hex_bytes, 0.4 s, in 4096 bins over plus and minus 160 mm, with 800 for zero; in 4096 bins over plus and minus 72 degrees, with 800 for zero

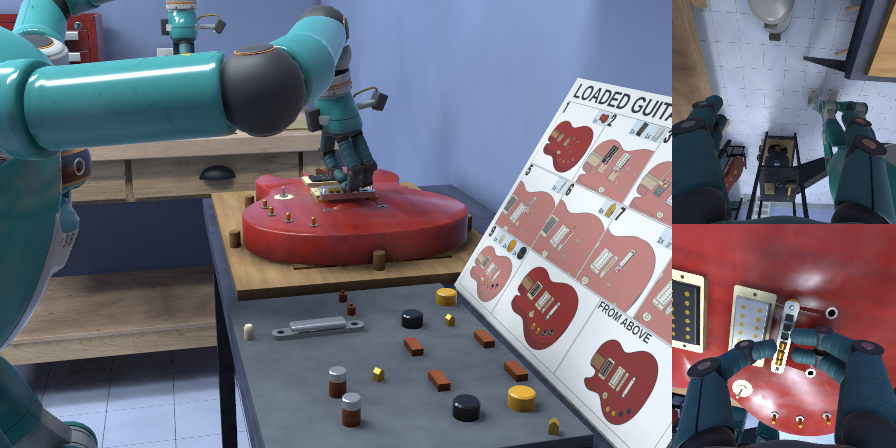R 18 284 1134, 16 98 13, 48 4 -88, 13, tips 0 -16 129, 12 14 130, -12 15 131. L -296 183 1548, 0 100 0, 22 0 -98, 126, tips 0 75 145, 12 -74 147, -12 -74 147. Base. Camera 1209, 0 29 96, 100 0 0

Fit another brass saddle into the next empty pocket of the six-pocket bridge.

7DCA146937D480F8C9E47800800800800800800800800800800800800800800800000800800800800800800800800800800800800
